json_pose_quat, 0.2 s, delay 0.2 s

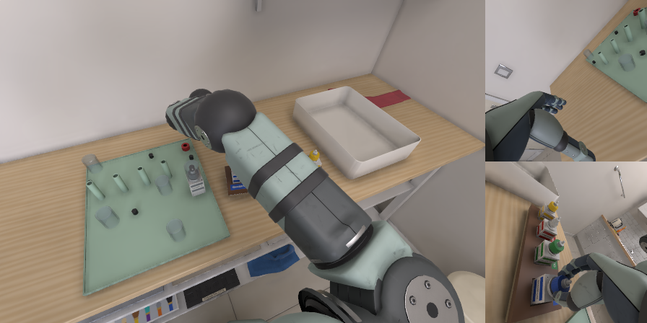R 492 -270 98, 0 0 -100, -91 -41 0, 21, tips 8 22 104, 20 55 105, 6 57 105, -9 36 47. L 457 326 204, 0 0 -100, -100 0 0, 81, tips 13 10 103, 18 -89 104, 3 -89 105, -11 -90 102. Base. Head -33 48. Camera 121 -42 598, 55 -36 -75, -54 -84 0
{"right": {"position": [0.492, -0.270, 0.098], "rotation": [0.000, -0.839, 0.544, 0.001], "gripper": 0.021, "thumb": [0.008, 0.022, 0.104], "index": [0.020, 0.055, 0.105], "middle": [0.006, 0.057, 0.105], "ring": [-0.009, 0.036, 0.047]}, "left": {"position": [0.457, 0.326, 0.204], "rotation": [0.001, 0.707, -0.707, 0.000], "gripper": 0.081, "thumb": [0.013, 0.010, 0.103], "index": [0.018, -0.089, 0.104], "middle": [0.003, -0.089, 0.105], "ring": [-0.011, -0.090, 0.102]}, "base": [0.000, 0.000, 0.000], "head": [-0.574, 0.845]}

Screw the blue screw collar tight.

{"right": {"position": [0.491, -0.270, 0.098], "rotation": [0.003, -0.838, 0.546, 0.002], "gripper": 0.022, "thumb": [0.007, 0.022, 0.104], "index": [0.019, 0.055, 0.105], "middle": [0.006, 0.058, 0.105], "ring": [-0.009, 0.035, 0.048]}}
